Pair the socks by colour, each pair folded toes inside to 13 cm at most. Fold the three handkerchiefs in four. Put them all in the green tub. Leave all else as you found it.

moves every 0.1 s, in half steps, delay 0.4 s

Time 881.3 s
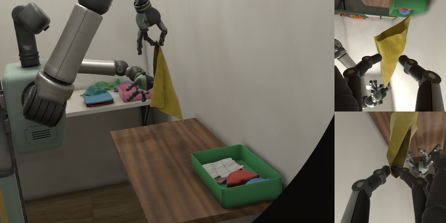C516 R484557686527589536404522518000t500492646i523578645m500508648r477578645e445508588 L472613728533516407594500533031t500525645i523398629m500477647r477398629e365583777

R500500494504528507500e495498511 L501498488497496497500m500501500
R500500494504528507500 L501500490496496499500t500499500
R498500491507528506500 L501498490496498499500
R500500492507528506500e492498506 L501498488496498499500
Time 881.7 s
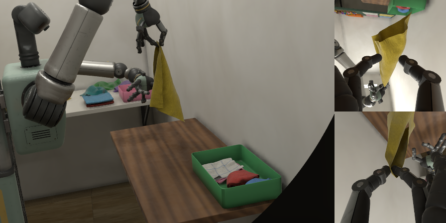C516 R485557685530589533409516538000t500492646i523578645m500508648r477578645e445508589 L473613726535513407594500535031t500525645i523398629m500477647r477398629e364584777

R500500492504528507500e483492510 L502500486499496498500
R500498492504528507500e488494513 L501500488499496498500
R498500491505528505500e495500511 L501498490496498499500
R500502492506528508500e493498511 L503500490496498499500
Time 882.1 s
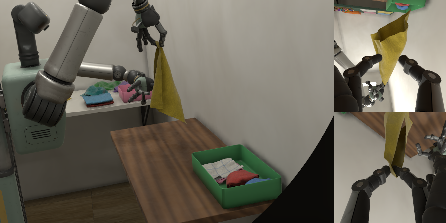C516 R485558684532590531418510557000t500492646i523578645m500508648r477578645e444508590 L473614724537510408593500537029t500524645i523398629m500478647r477398629e364585777

R500500494506526508500e487494511 L503500490497496497500
R500498494505526505500 L501498490
R498498491505526505500 L499498489496498499500
R500500494505524505500e491498512 L501498490496496499500
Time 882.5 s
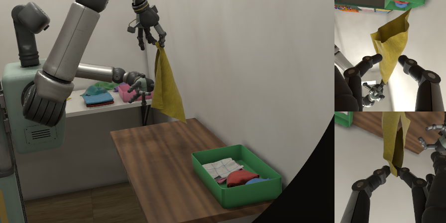C516 R485558683534590527432504573000t500492646i523578645m500509648r477578645e442507592 L474614722539508408592500540029t500524645i523398629m500478647r477398629e363586777

R502500494505524505500 L503500490
R500500494505524505500e489498512 L501500490498498499500
R500500492505522505500 L501500490496498499500
R500498492505520505500 L501498490
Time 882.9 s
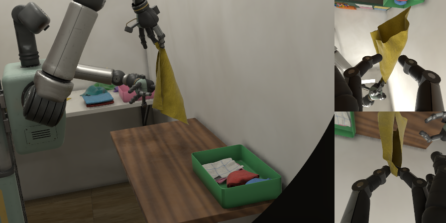C516 R486558682534591524447497585000t500492646i523578645m500509648r477578645e440506593 L474614720542505409591500542029t500524645i523398629m500478647r477398629e363586777

R500498494503520505500e493500513 L500498492499498498500
R499500496503518505500 L500498492499498498500
R497500495503516503500e489498510 L500500494498498499500
R500500494503514503500 L500500494498498499500
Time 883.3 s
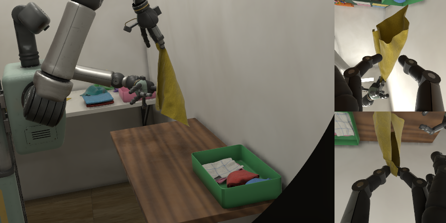C516 R486558681534592521463493593000t500493646i523578645m500509648r477578645e439505595 L475614719543503410590500543029t500524645i523398629m500478647r477398629e363587777

R500498494503512503500 L500498492
R500498494503512503500
R499500496501510502500 L500498494500498500500
R499500496501506502500
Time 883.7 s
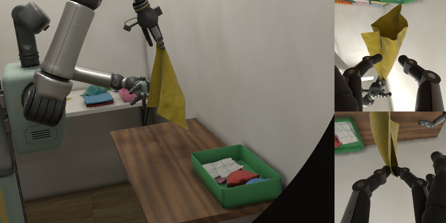C516 R486559681534592518476490596000t500494646i523578645m500509648r477578645e436505596 L475615718545501410590500545029t500524645i523398629m500478647r477398629e363588777

R499498496499504502500
R499498496500502500500
hold
hold
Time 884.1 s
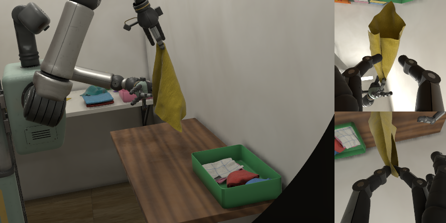C516 R487559680533593517484488598000t500494646i523578645m500509648r477578645e437505597 L476614717546501411589500546029t500524645i523398629m500478647r477398629e363588777

L499498496
hold
hold
hold
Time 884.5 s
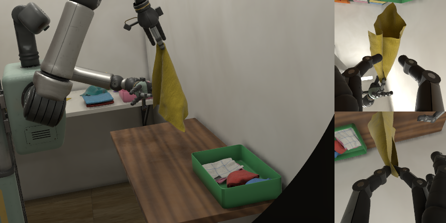C516 R487559680533593517485487598000t500494646i523578645m500509648r477578645e437505597 L475615717546501411589500546029t500524645i523398629m500478647r477398629e363588777

hold
hold
hold
hold
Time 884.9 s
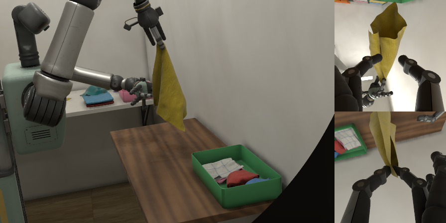C516 R487559680533593517485487598000t500494646i523578645m500509648r477578645e437505597 L476615717546501411589500546029t500524645i523398629m500478647r477398629e363588777

hold
hold
hold
hold
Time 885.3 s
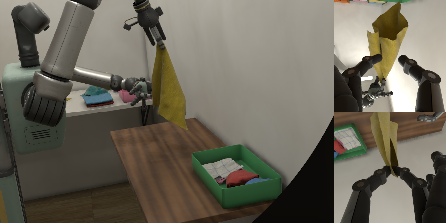C516 R487559680533593517485487598000t500494646i523578645m500509648r477578645e437505597 L476615717546501411589500546029t500524645i523398629m500478647r477398629e363588777

hold
hold
hold
hold
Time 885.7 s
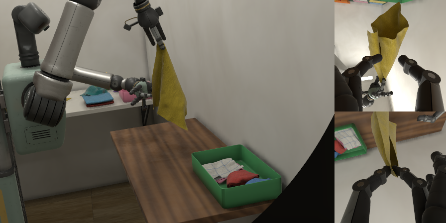C516 R487559680533593517485487598000t500494646i523578645m500509648r477578645e437505597 L476615717546501411589500546029t500524645i523398629m500478647r477398629e363588777

hold
hold
hold
hold
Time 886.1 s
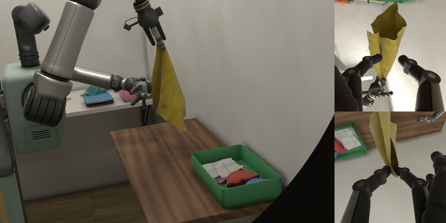C516 R487559680533593517485487598000t500494646i523578645m500509648r477578645e437505597 L476615717546501411589500546029t500524645i523398629m500478647r477398629e363588777

hold
hold
hold
hold
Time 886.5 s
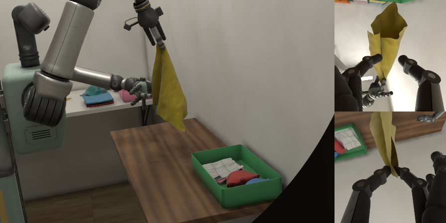C516 R487559680533593517485487598000t500494646i523578645m500509648r477578645e437505597 L476615717546501411589500546029t500524645i523398629m500478647r477398629e363588777

hold
hold
hold
hold
